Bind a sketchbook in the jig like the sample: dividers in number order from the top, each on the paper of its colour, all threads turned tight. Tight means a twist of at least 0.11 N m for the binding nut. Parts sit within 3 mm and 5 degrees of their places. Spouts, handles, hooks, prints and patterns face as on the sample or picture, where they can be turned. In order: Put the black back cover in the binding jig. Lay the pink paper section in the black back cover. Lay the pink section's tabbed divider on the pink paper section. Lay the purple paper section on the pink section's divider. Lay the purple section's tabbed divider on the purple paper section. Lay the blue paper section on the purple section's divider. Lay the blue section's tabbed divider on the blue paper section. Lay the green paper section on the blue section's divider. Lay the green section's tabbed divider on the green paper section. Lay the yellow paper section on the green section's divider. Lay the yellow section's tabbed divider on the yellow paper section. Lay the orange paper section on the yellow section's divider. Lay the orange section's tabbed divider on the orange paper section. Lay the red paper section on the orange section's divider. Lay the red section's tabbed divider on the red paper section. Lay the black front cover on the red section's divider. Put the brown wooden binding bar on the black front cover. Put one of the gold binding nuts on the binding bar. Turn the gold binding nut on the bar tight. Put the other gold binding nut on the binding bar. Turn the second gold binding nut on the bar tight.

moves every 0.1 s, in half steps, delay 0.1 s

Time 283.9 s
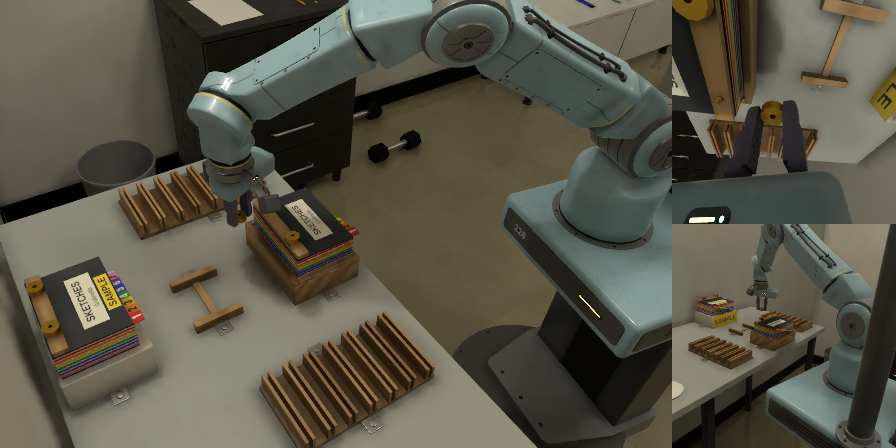C542 R472655418499600499455499411020e544565414

R512482510502436500500
R512488510502434500500
R512494512500434500500
R512496512500434500500
R512498510500434500500
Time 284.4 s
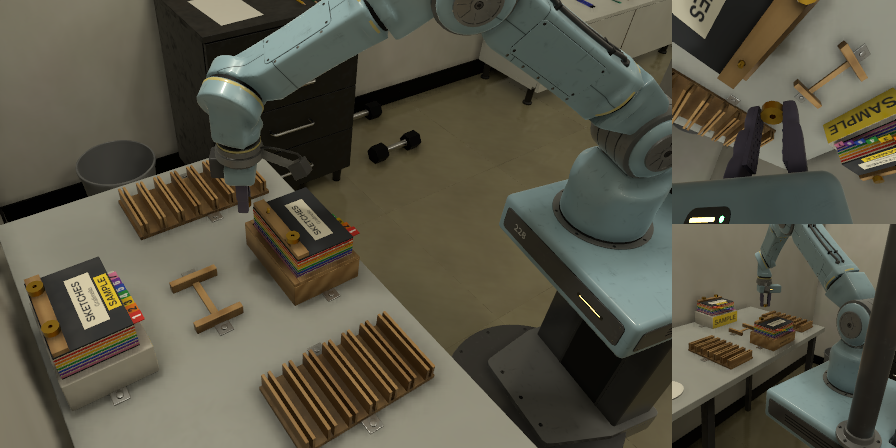C542 R475652422500600500516500401020e546560421

R512498510500434500500
R512500512500434500500
R512500510500436500500
R512500510500436500500
R512500512500434500500
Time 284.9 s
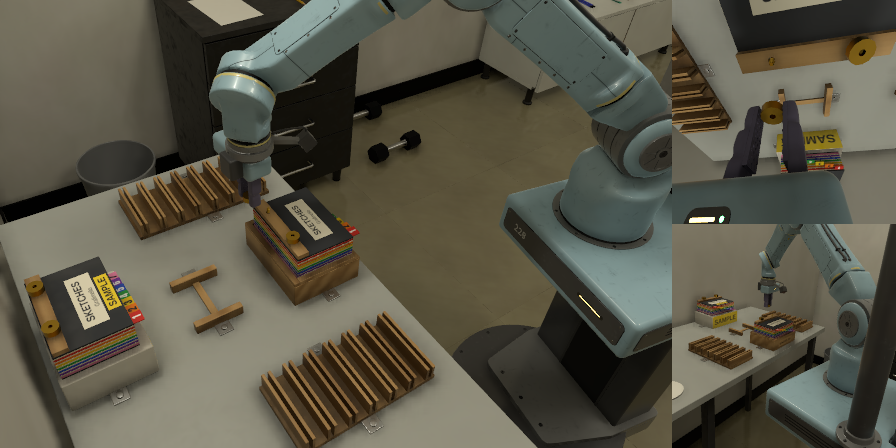C542 R478652425500600500571500430020e547557429

R510500512500434500500
R512500510500434500500
R512500510500434500500e506492522
R512500510500434500500e506492520
R512500510500434500500
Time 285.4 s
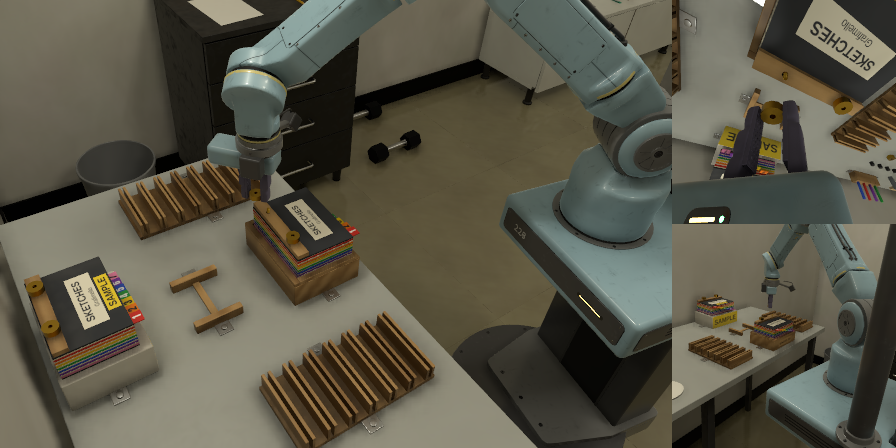C542 R482652428500600501599500486020e548555436

R512500512500436500500
R512500512500436500500
R510504510500440500500
R508508508500448500500
R506512504500466500500
